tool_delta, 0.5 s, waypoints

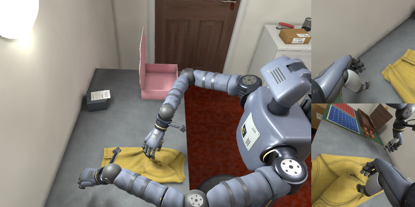R 10 1003 669, 0 100 1, -60 0 -80, 35, tips 15 22 125, 21 72 126, 4 72 125, -13 72 122, -28 74 109. L -259 976 508, -5 99 15, 97 9 -22, 35, tips 15 -22 124, 21 -72 125, 4 -72 125, -13 -72 122, -28 -74 109. Base. Camera 1879, 1 70 71, 100 -1 0

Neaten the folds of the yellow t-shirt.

R504507529503496500486t501512498i500493498m500497499r500498500l500498500 L500500500500500500501t500500500i500500500m500500500r500500500l500500500 B500500500
